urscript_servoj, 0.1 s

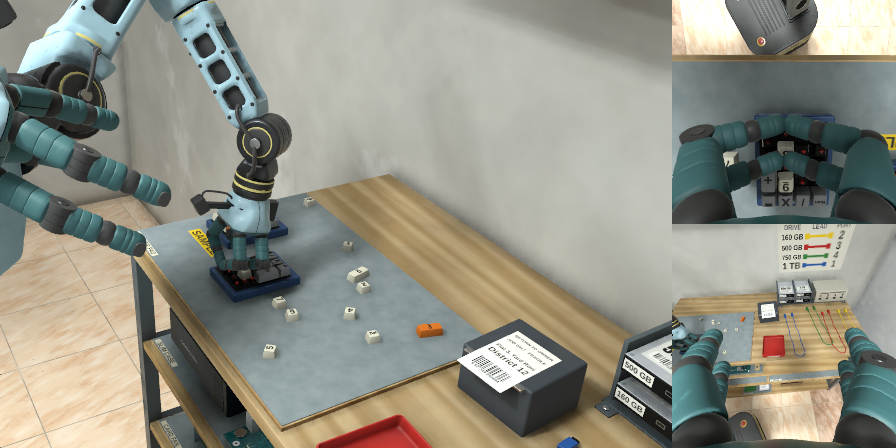R joints 77 36 -29 122 84 -84 112, 431 -32 464, 48 74 -48, 84 -55 -1, 112, tips 19 -66 131, 19 66 131, -19 66 131, -19 -66 131. L joints 24 130 -74 128 -61 46 136, 174 449 45, -13 -22 -97, -87 49 0, 0, tips 19 7 108, 19 -6 109, -19 -8 107, -19 7 107. Torso joints 714. Base. Camera 805 -400 705, -41 78 -48, 87 49 5
servoj([1.3450, 0.6213, -0.5096, 2.1227, 1.4624, -1.4657, 1.9511]) # right
rq_move(0) # right
set_thumb([0.019, -0.066, 0.131]) # right
set_index([0.019, 0.066, 0.131]) # right
set_middle([-0.019, 0.066, 0.131]) # right
set_ring([-0.019, -0.066, 0.131]) # right
servoj([0.4211, 2.2643, -1.2922, 2.2336, -1.0697, 0.7967, 2.3800]) # left
rq_move(255) # left
set_thumb([0.019, 0.007, 0.108]) # left
set_index([0.019, -0.006, 0.109]) # left
set_middle([-0.019, -0.008, 0.107]) # left
set_ring([-0.019, 0.007, 0.107]) # left
set_torso([0.714])
set_base([0.000, 0.000, 0.0000])

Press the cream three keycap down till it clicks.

servoj([1.3440, 0.6203, -0.5118, 2.1216, 1.4602, -1.4645, 1.9500]) # right
servoj([0.4029, 2.1625, -1.1477, 2.1320, -1.0772, 0.9118, 2.4193]) # left
rq_move(231) # left
set_thumb([0.019, 0.015, 0.109]) # left
set_index([0.019, -0.015, 0.109]) # left
set_middle([-0.019, -0.017, 0.109]) # left
set_ring([-0.019, 0.017, 0.109]) # left
set_base([0.000, 0.000, -0.0001])
